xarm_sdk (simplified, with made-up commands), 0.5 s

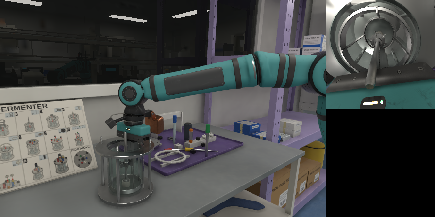R 634 480 903, -2 6 -100, 96 27 0, 0. Base. Camera 18 842 1212, 77 -61 -19, -62 -78 2
arm.set_servo_cartesian([633.7, 480.3, 903.2, 180.0, -3.3, 105.8])
arm.set_gripper_position(3)
base.move(0.0, 0.0, 0.0)

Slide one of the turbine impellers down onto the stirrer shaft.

arm.set_servo_cartesian([634.0, 480.3, 896.7, 179.9, -3.2, 105.3])
arm.set_gripper_position(96)
base.move(0.0, -0.1, 0.0)
